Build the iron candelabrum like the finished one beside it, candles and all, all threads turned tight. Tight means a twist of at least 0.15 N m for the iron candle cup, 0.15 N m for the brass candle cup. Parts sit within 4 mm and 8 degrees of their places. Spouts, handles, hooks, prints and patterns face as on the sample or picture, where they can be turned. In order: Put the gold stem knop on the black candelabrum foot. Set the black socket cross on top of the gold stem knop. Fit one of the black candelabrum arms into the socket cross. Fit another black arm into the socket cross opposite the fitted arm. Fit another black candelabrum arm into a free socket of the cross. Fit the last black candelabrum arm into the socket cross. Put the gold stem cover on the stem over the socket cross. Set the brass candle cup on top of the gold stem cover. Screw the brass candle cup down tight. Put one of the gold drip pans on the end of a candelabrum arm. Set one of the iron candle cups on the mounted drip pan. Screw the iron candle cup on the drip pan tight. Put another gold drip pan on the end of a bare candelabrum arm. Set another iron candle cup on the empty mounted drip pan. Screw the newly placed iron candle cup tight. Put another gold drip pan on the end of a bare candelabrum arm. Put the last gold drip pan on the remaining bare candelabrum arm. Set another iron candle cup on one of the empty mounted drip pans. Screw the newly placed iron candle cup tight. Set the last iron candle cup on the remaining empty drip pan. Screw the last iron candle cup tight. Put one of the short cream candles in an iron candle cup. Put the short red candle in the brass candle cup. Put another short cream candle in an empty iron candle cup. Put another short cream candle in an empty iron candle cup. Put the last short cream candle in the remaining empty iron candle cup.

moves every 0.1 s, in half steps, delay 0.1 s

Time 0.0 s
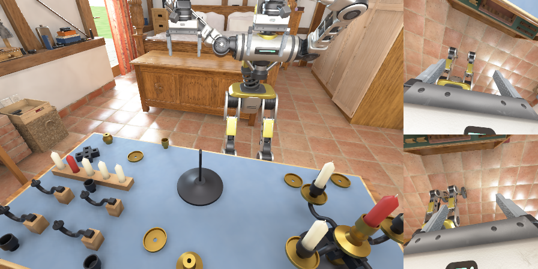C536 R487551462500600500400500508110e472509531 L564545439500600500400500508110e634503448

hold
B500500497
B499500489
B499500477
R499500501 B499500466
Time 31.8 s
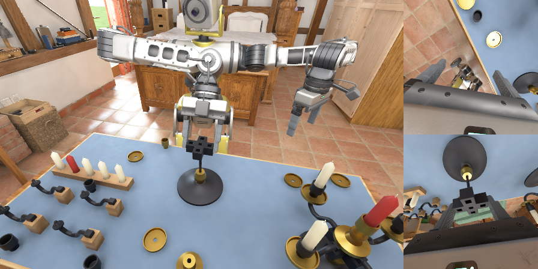C536 R503582345489586451597500477072e442530396 L584585375500600500419500441110e630540429

R500514500
R500532500
R499548501e500520494
R499556501e503520494
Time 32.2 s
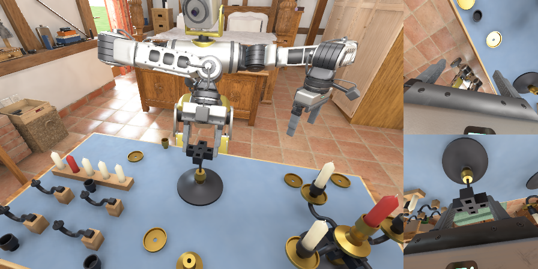C536 R503587345489586451597500477072e442532395 L584585375500600500419500441110e630540429

R499558501
R499552501
R499538501
R499524501
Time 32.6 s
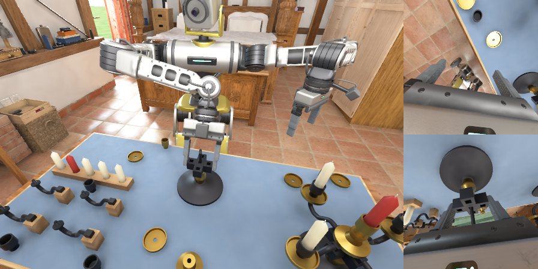C536 R503599345489586451597500477072e442537394 L584585375500600500419500441110e630540429

hold
R499500501
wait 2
R499500501500500500512
hold
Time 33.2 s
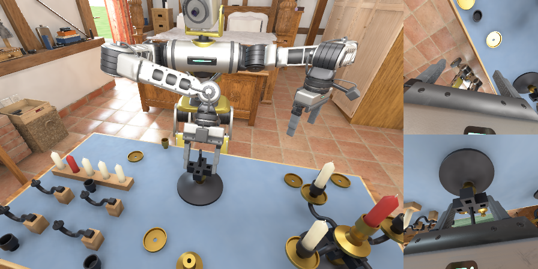C536 R503602345489586451597500477072e442539394 L584585375500600500419500441110e630540429

hold
R500500500
R500490500
R500474500
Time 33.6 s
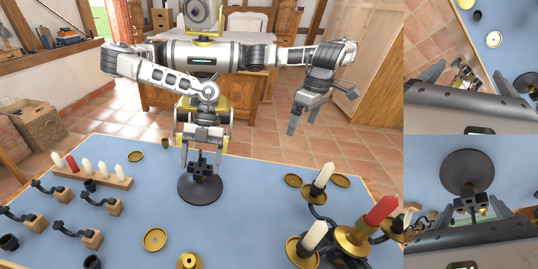C536 R503602345489586451597500477084e442539394 L584585375500600500419500441110e630540429

R491456497503506500500
R476442494507518498500
R453446486513534495500
R429466480515552492500
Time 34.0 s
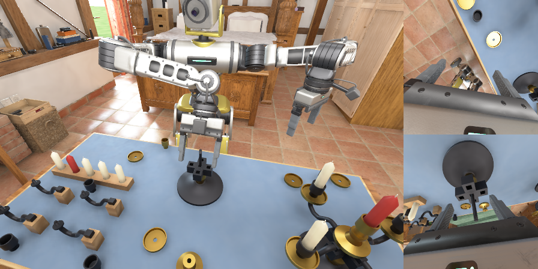C536 R501593344486588454596500471084e441535395 L584585375500600500419500441110e630540429

R416490476519562488500e483500503
R412510474519566485500
R410520473516568483460
R413526473515568481460
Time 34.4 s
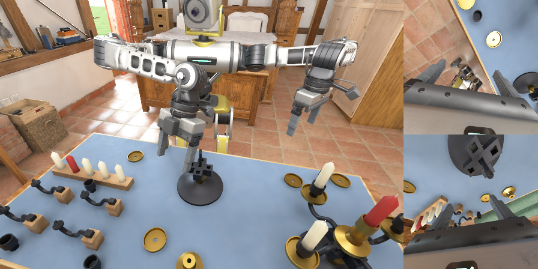C536 R483589338478594475574500432084e438535395 L584584375500600500419500441110e630540429

R414528471511568480469
R417528471508568477500
R420528471505566477500
R424528470504562479500
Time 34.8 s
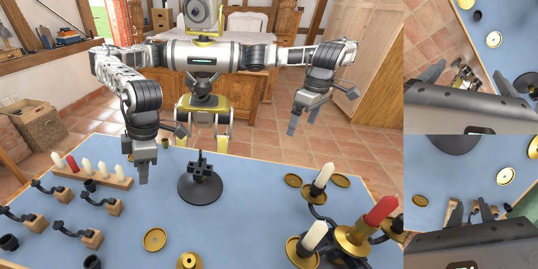C536 R464595332486599495529499404035e433542395 L584585375500600500419500441110e630540429

R433524472501554482500e492518500
R446518476498544484500e492512503
R461512483497532489500e493510502
R477508489498520493500e497508500
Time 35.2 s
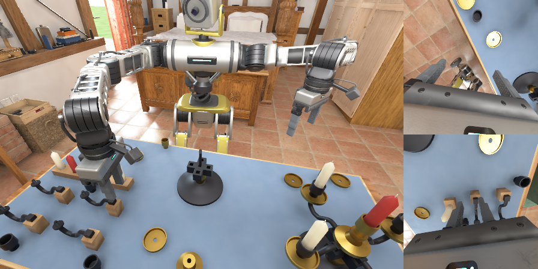C536 R450600325501600500487500401035e431547395 L584585375500600500419500441110e630540429

R487502493498510496500e497498503
Re497498503
hold
hold
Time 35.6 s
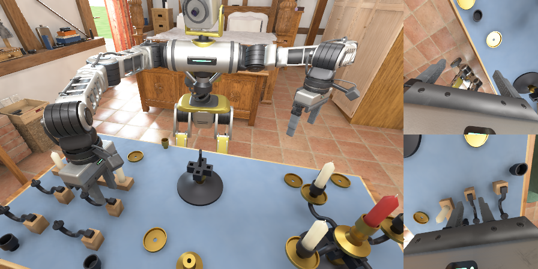C536 R446601324504600499477500403035e430548395 L584585375500600500419500441110e630540429

hold
hold
R503520500
R503536500
R503536500
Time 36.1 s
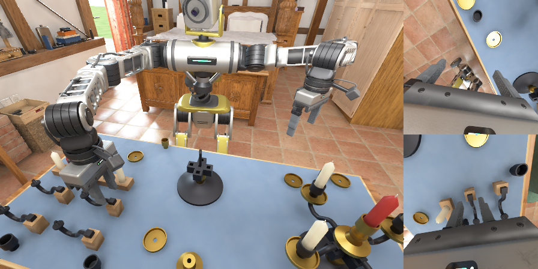C536 R446602324504600499477500403035e430548395 L584584375500600500419500441110e630540429

R503526500500500503500
hold
R500504500500500500500
hold
